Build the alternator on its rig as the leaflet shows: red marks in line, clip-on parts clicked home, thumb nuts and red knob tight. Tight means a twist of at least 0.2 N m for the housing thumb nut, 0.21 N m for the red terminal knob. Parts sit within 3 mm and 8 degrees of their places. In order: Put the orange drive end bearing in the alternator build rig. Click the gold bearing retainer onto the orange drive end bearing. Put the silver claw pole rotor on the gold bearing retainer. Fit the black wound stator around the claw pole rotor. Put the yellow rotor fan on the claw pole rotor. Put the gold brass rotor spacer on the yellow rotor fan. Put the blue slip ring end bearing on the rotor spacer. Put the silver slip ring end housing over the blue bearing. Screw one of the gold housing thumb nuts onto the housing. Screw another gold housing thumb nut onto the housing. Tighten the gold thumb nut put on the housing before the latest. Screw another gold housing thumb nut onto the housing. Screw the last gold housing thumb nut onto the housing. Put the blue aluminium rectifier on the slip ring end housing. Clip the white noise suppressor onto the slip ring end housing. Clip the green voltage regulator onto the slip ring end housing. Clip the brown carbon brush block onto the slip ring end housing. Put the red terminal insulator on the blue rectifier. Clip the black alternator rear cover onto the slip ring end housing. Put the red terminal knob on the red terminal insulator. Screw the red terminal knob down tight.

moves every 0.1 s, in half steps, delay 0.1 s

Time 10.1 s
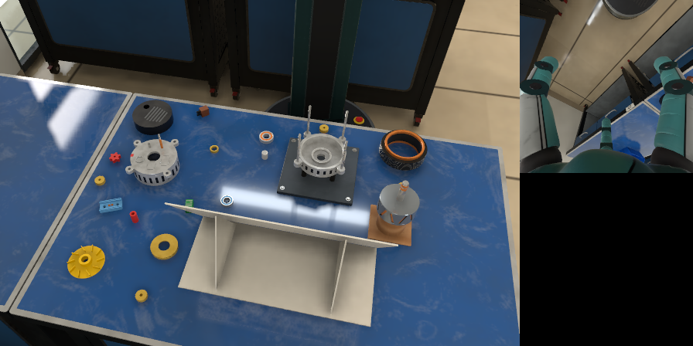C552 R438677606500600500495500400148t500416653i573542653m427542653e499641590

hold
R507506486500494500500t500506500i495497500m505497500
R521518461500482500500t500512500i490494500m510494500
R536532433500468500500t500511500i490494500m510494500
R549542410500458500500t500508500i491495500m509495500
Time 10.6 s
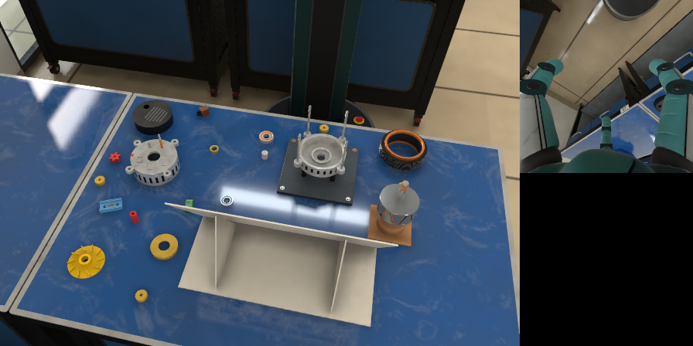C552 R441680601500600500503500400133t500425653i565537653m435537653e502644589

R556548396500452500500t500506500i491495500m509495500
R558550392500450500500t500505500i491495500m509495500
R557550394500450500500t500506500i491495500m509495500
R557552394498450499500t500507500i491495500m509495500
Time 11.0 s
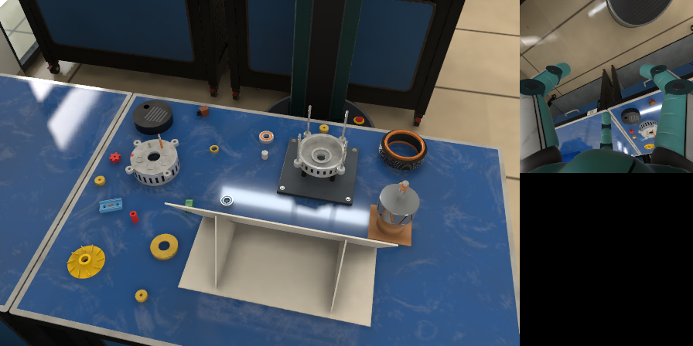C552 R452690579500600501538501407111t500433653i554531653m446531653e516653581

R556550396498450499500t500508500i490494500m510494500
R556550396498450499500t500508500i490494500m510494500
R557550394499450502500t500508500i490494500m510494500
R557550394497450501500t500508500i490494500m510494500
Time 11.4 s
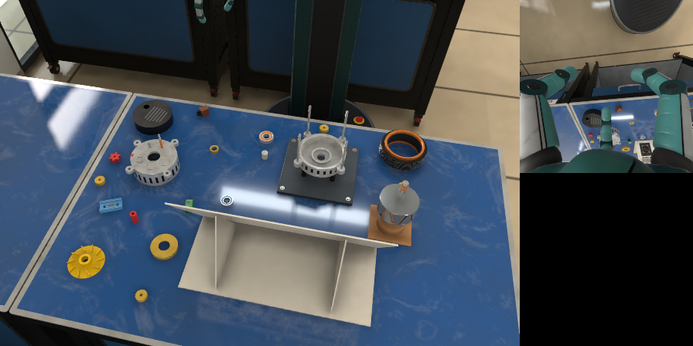C552 R464701557500600501569500427086t500443653i542524653m458524653e530658576

R557550394498450499500t500508500i490494500m510494500
R557550394498450499500t500510500i495497500m505497500
R555550394498450499500t500512500i496498500m504498500
R556550393497450501500
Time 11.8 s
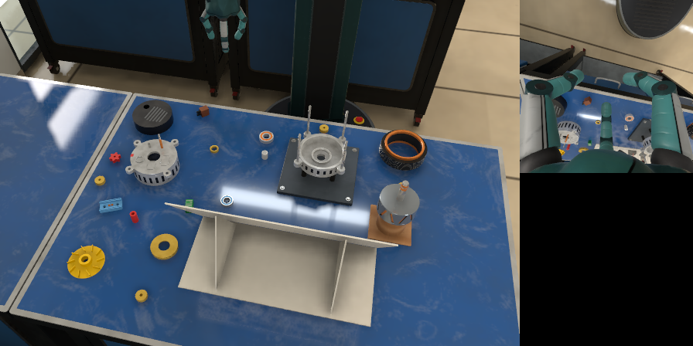C552 R476711534500600501590500457064t500455653i533519653m467519653e537660573

R556550393497450501500t500510497i484491495m516491495
R556550393498450499500t500503500i499499500m501499500
R556550393498450499500t500502500
R556548393497450501500
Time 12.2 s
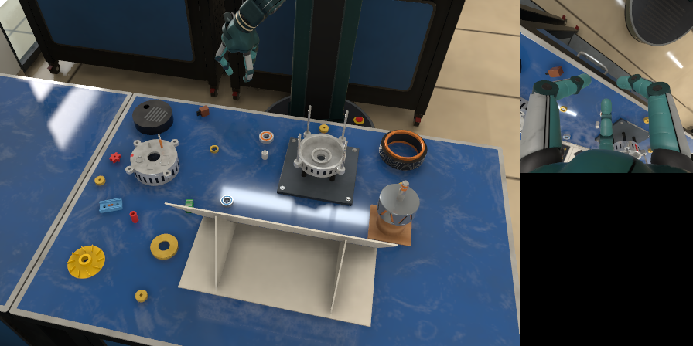C552 R486721514500600501599500488043t500465651i524514651m476514651e540659566

R550546401497452501500i503502500m497502500
R545540412498458499500
R534530431498468499500
R523520452497478501500
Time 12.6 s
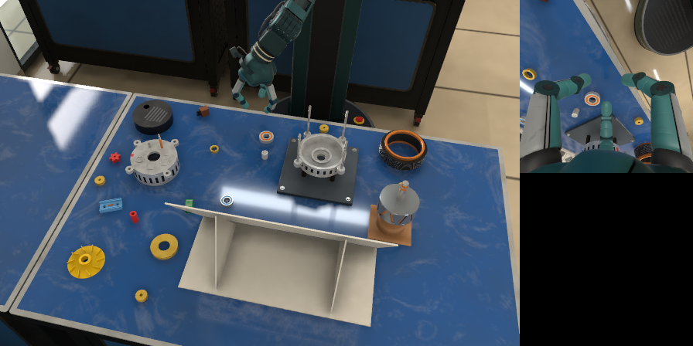C552 R498732491500600501597499526054t500465652i530517652m470517652e540654554

R511510473497488501500
R503502488
hold
hold
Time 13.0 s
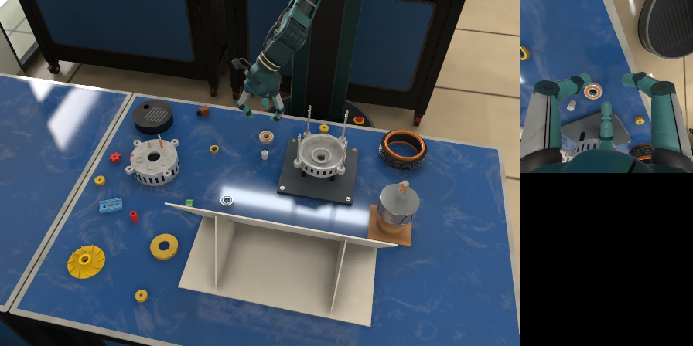C552 R500734486500600500594500533054t500465652i530518652m470518652e540650548

R499500502
hold
R499498497500496500500
R502490482500482500500
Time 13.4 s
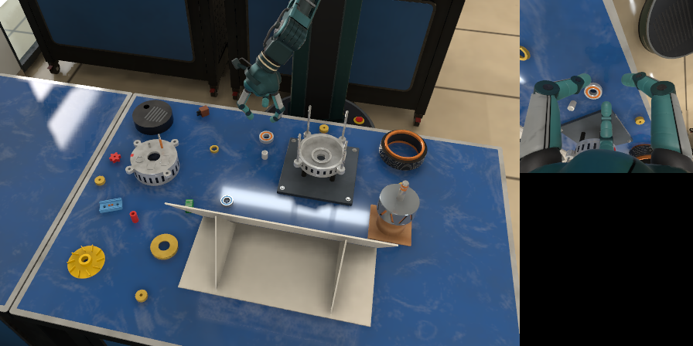C552 R500734486500600500594500533054t500465652i530518652m470518652e540651549

R506482466500468500500
R510478453500456500500
R510476453500454500500
R507480461500462500500
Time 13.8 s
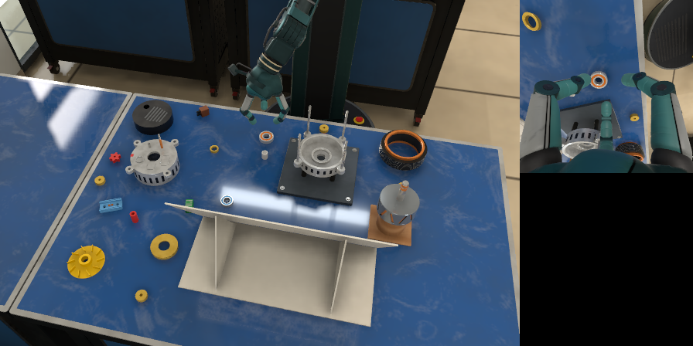C552 R501731480500600500585500552054t500465652i530518652m470518652e539649546

R505486475500474500500
R502494489
hold
R500500500
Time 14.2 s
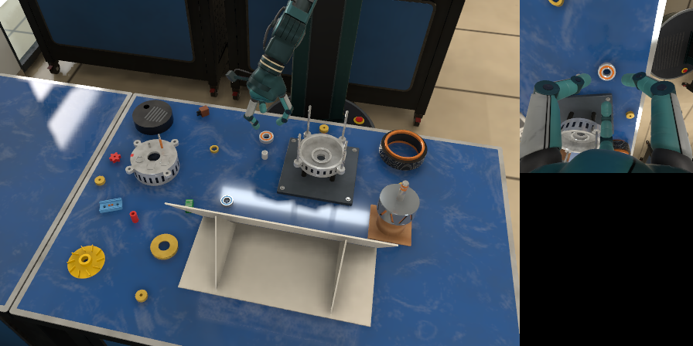C552 R502728474500600501573500568054t500465652i530518652m470518652e538647544

hold
R500502500
R500512500e499512502
R500528500e499530502
R500544500e500542500
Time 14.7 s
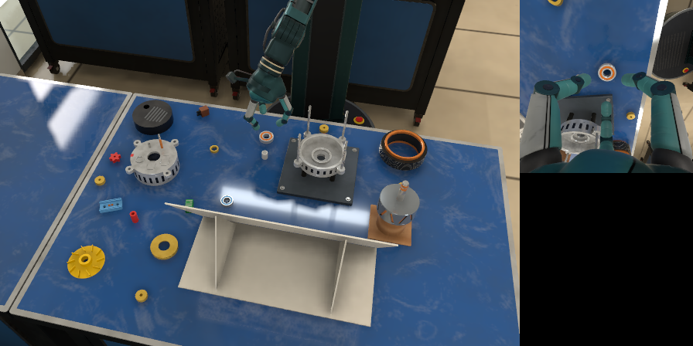C552 R502729474500600500573500568054t500465652i530518652m470518652e538647543

R500548500e500544500
R500542500e499544502
R500530500e501538503
R500514500
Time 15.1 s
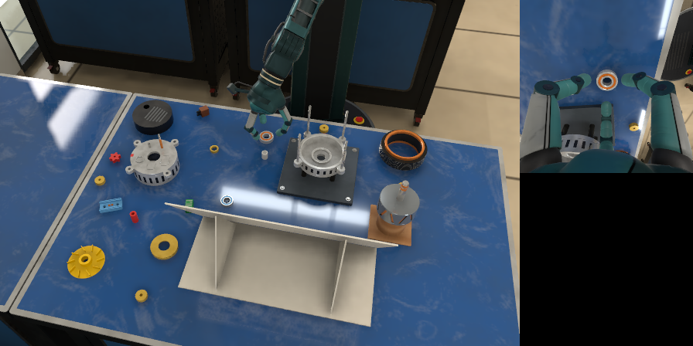C552 R502739474500600500573500568054t500465652i530518652m470518652e538656543

hold
hold
hold
hold
R500504500
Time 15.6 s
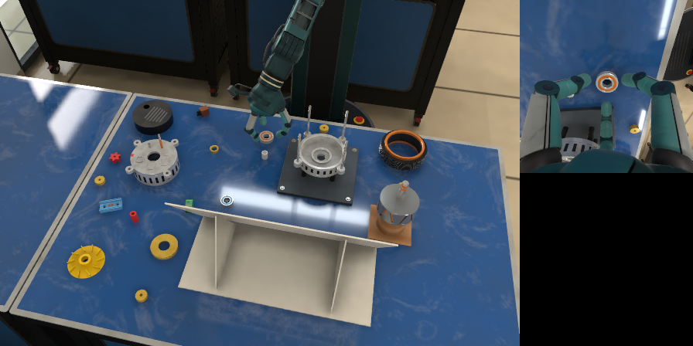C552 R502740474500600500573500568054t500465652i530518652m470518652e538659544

R502508501500502500500
R503518499
R503524499498502499500
R500520500
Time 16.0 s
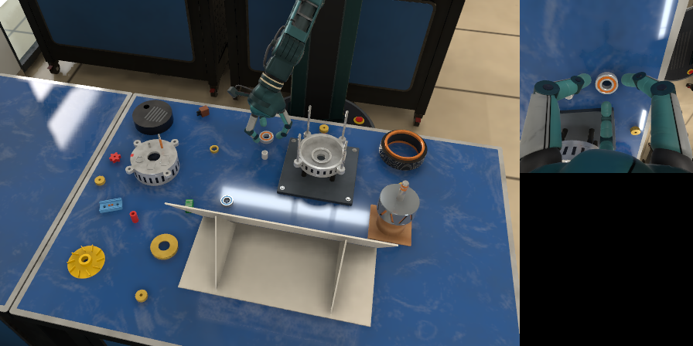C552 R502741475500600500574500567054t500465652i530518652m470518652e538658542

R500514500
hold
R500502500
hold
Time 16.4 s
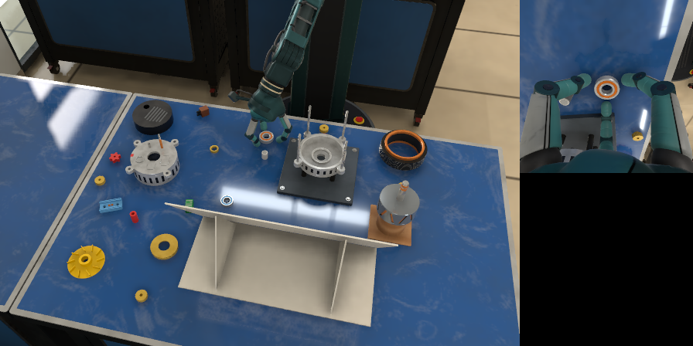C552 R503745474500600500574500567054t500465652i530518652m470518652e537656540

hold
Rt500502500i498499500m502499500
Rt500508500i493496500m507496500
Rt500511500i490494500m510494500
Rt500503499i496498499m504498499
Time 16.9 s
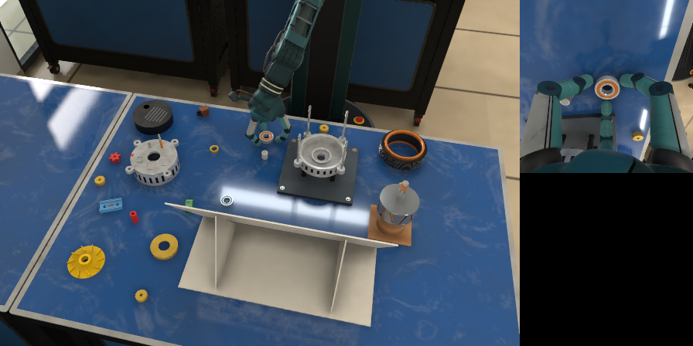C552 R502745474500600500574500567044t500470652i526515652m473515652e537656540

Rt500507497i490494496m510494496
Rt500511496i486492494m514492494
hold
Rt500512496i486492494m514492494
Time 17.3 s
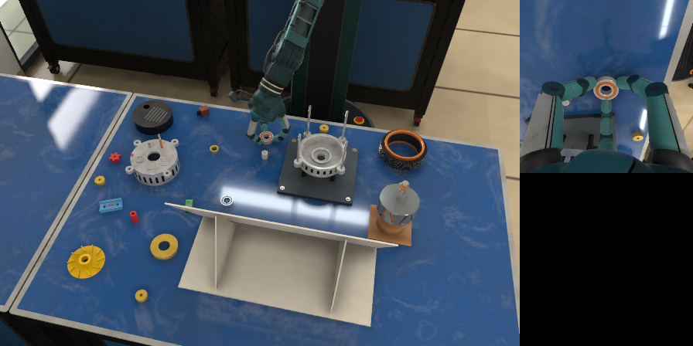C552 R503745474500600500574500567035t500474651i522513651m478513651e537656540

hold
hold
R501470498
R502438497
R513406492
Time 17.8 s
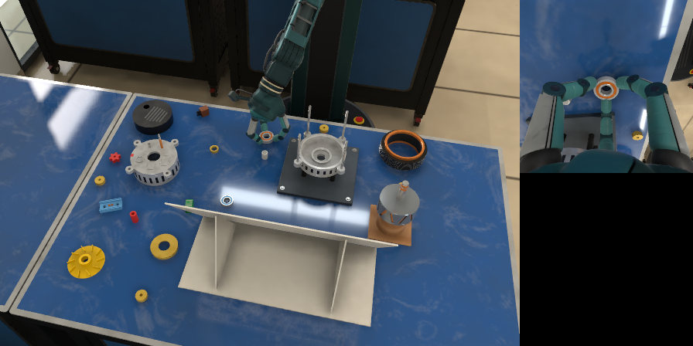C552 R502744474500600500574500567034t500474652i522513651m478513651e538657542

R522384486
R526374479
R528376476
R536380469
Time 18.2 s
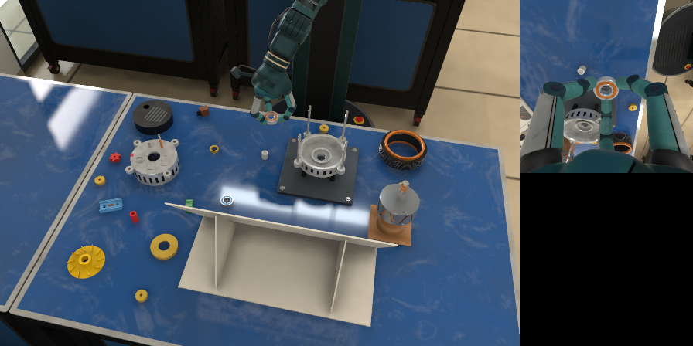C552 R506720471500600499574501567034t500474652i522513651m478513651e541661546

R546384461503500499500
R552388455
R554390452
R557390452
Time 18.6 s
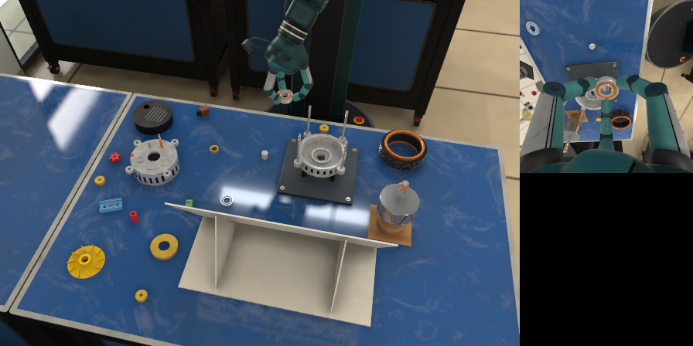C552 R515696464500600500574500567034t500474652i522513651m478513651e544655537

R557390452
R556390453
R555394455
R550404459500498500500i487491494m513491494
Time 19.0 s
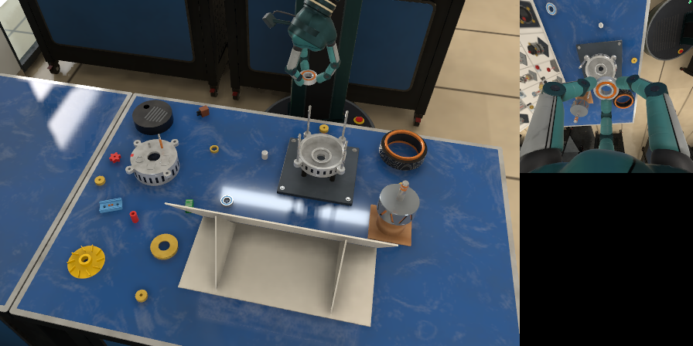C552 R527673454500600500574500567034t500474652i522513651m478513651e548643525

R542418466i487491494m513491494
R530440474i487491494m513491494
R520460482i487491494m513491494
R509480494i487491494m513491494
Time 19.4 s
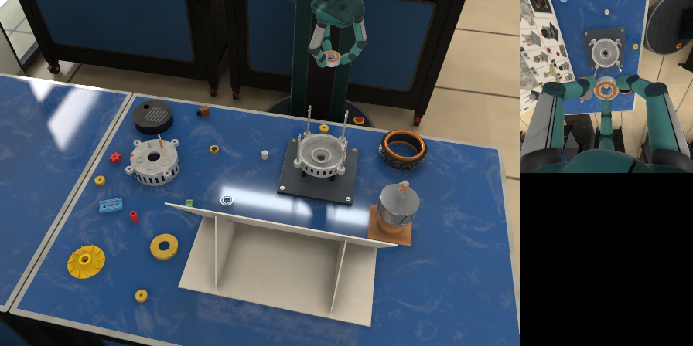C552 R535656447500600500574500567034t500474652i522513651m478513651e553629516

Ri487491494m513491494
R500500500i487490494m513491494
Ri487490494m513491494
Ri487490494m513491494
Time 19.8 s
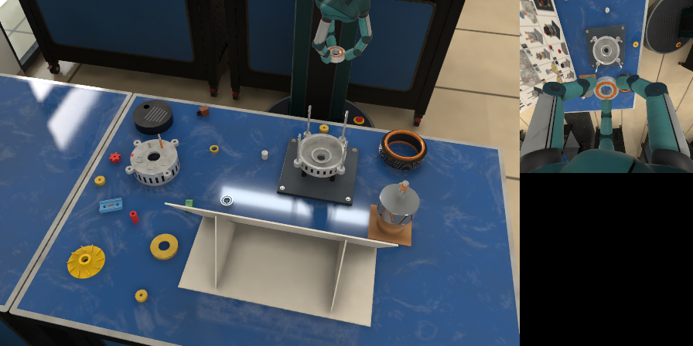C552 R537653445500600500574500567034t500474652i522513651m478513651e553627515

Ri487490494m513491494
R500504500i487490494m513491494
R500514500i487490494m513491494e500514500
R499524502i487490494m513491494e500526500
R500534500i487490494m513490494e500536500
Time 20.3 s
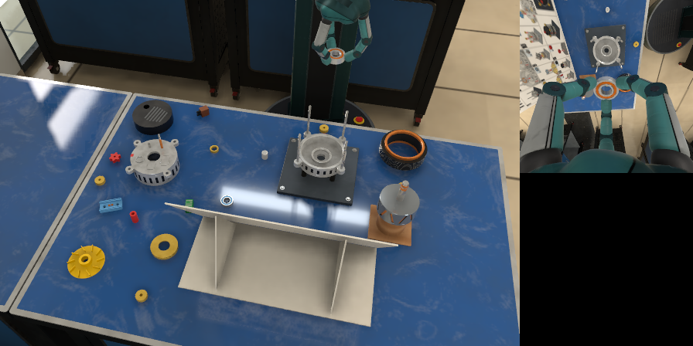C552 R537654445500600500574500567034t500474652i522513651m478513651e553628515

R500540500i487490494m513490494e500540500
R500550500i487490494m513490494e501546503
R500548500i487490494m512490494e501546503
R500546500i487490494m512490494e500544500
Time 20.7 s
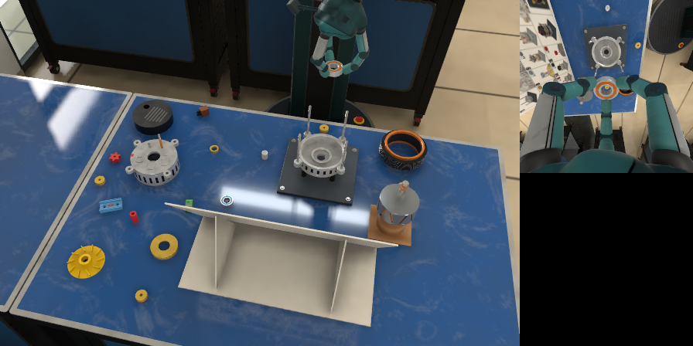C552 R537663445500600500574500567034t500474652i522513652m478513651e553637515

R500542500i487490494m512490494e500542500
R500538500i487490494m512490494e500540500
R500538500i487490494m512490494e500540500
R500538500i487490494m512490494e500540500
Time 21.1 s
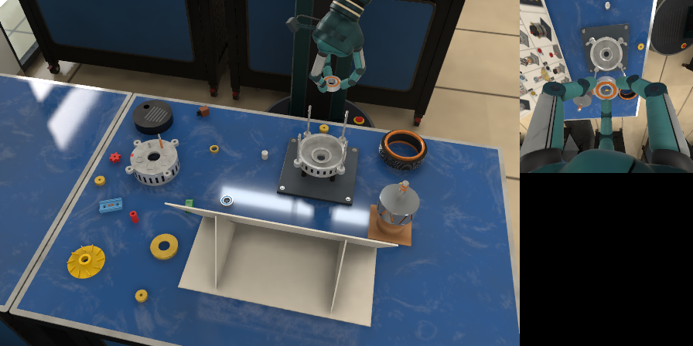C552 R537672445500600500574500567034t500474652i522513652m478513651e553646515

R500542500i487490494m512490494e500542500
R500540500i487490494m512490494e500542500
R500540500i487490494m512490494e500542500
R500542500i487489493m512490494e500542500
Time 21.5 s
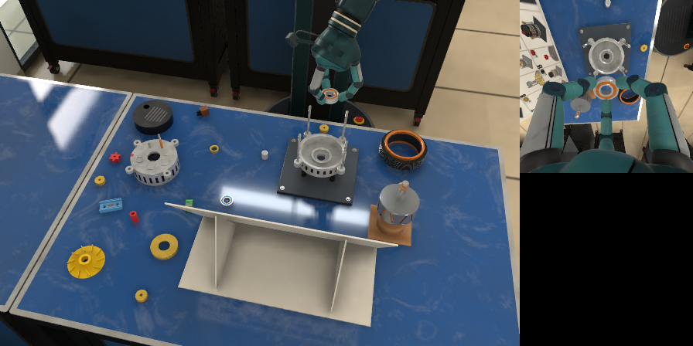C552 R537681445500600500574500567034t500474652i522513652m478513651e553655515

R500542500i487489493m512490494e500542500
R500542500i488489493m512490494e500542500
R500540500i488489494m512490494e500542500
R502540501i488489494m512490494e500542500
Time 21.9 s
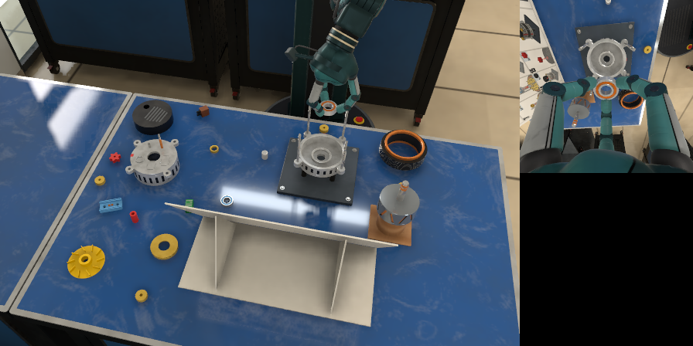C552 R537689445500600500574500567034t500474652i522513652m478513651e553664515

R501540503i488489494m512490494e500542500
R499540502i488489494m512490494e500540500
R500538500i488489494m512490494e500538500
R500536500i488489493m512489494e501538498
